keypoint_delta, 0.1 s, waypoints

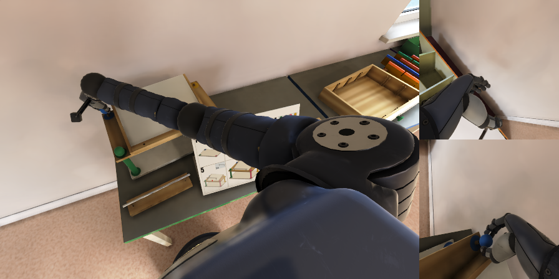R -415 536 502, 4 96 28, -91 -9 41, 25, tips 15 26 124, 24 66 125, 6 65 125, -10 43 56, -22 42 50. L -636 457 -121, -53 77 37, 63 64 -44, 78, tips 15 -1 124, 21 -93 126, 4 -93 125, -12 -94 122, -28 -95 107. Base. Head -40 56. Camera 765, 0 83 55, 100 0 0

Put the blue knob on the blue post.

R498511501488499505514501493t501513497i499495499m500494498r500499500l501498502 L500500500498497502502503498t500500500i500500500m500501500r500500500l500500501 B500500500 E501500
